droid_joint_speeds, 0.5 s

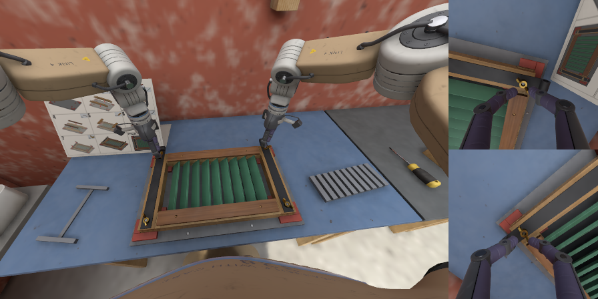R joints 109 11 -127 67 -65 30 7, 491 -219 93, -1 1 -100, -76 65 1, 17, tips 0 -17 146, 0 17 147. L joints 106 11 -119 64 -73 25 -21, 486 205 92, -2 -1 -100, 96 27 -2, 18, tips 0 17 146, 0 -17 146. Torso joints 513. Base. Camera 100 -8 528, 64 -7 -76, -10 -99 0

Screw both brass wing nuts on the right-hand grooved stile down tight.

[0.02, 0.04, 0.01, 0.09, 0.02, -0.05, -2.05, 0.86, 0.000, 0.000, 0.000, 0.000, 0.000, 0.000, 0.01, 0.04, 0.01, 0.08, 0.02, -0.05, 2.13, 0.86, 0.000, 0.000, 0.000, 0.000, 0.000, 0.000, 0.000, 0.000, 0.000, 0.000]
